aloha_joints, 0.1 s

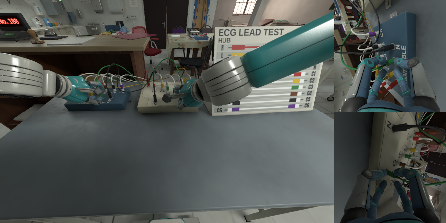R joints 71 34 -100 105 11 -65 148, 503 -77 916, 74 19 -65, 62 -55 55, 27, tips 0 -19 123, 20 0 123, 0 21 123, -19 0 123. L joints 53 59 -83 108 10 -49 130, 537 253 917, 75 -12 -65, -58 -59 -56, 27, tips 0 19 123, 20 0 124, 0 -21 124, -19 0 123. Torso joints 548. Base. Head -2 41. Camera 161 -4 1149, 75 -3 -66, -4 -100 0
[0.928, 1.022, -1.442, 1.877, 0.170, -0.859, 2.277, 0.21, 0.000, 0.019, 0.123, 0.020, 0.000, 0.124, 0.000, -0.021, 0.124, -0.019, 0.000, 0.123, 1.235, 0.593, -1.746, 1.838, 0.192, -1.127, 2.581, 0.21, 0.000, -0.019, 0.123, 0.020, 0.000, 0.123, 0.000, 0.021, 0.123, -0.019, 0.000, 0.123, 0.548, 0.000, 0.000, 0.000, -0.042, 0.722]

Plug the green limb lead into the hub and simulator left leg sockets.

[0.934, 1.086, -1.427, 1.992, 0.193, -0.913, 2.272, 0.24, 0.000, 0.021, 0.123, 0.022, 0.000, 0.123, 0.000, -0.022, 0.123, -0.021, 0.000, 0.123, 1.252, 0.639, -1.728, 1.956, 0.211, -1.199, 2.576, 0.23, 0.000, -0.021, 0.123, 0.021, 0.000, 0.123, 0.000, 0.021, 0.124, -0.022, 0.000, 0.123, 0.548, 0.000, 0.000, 0.000, -0.040, 0.721]
